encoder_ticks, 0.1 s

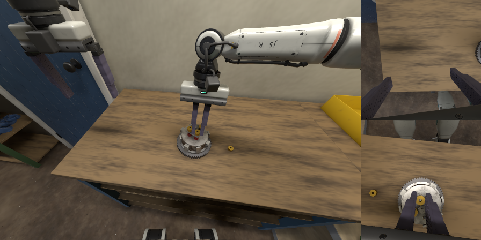R joints 110 21 -105 90 -60 86 75, 423 -62 122, -19 4 -98, 19 98 0, 18. L joints 140 42 -125 90 -56 93 -143, 463 270 252, 0 0 -100, 0 -100 0, 128. Torso joints 305. Base. Head 0 46. Camera 151 0 455, 70 0 -72, 0 -100 0
3300,2289,855,3073,1363,3023,2902,18,3635,2529,627,3071,1414,3104,425,128,305,0,0,2048,2048,2569

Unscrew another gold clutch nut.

3283,2252,876,3053,1324,3086,2593,0,3635,2530,627,3073,1413,3103,426,128,306,0,0,2048,2048,2567
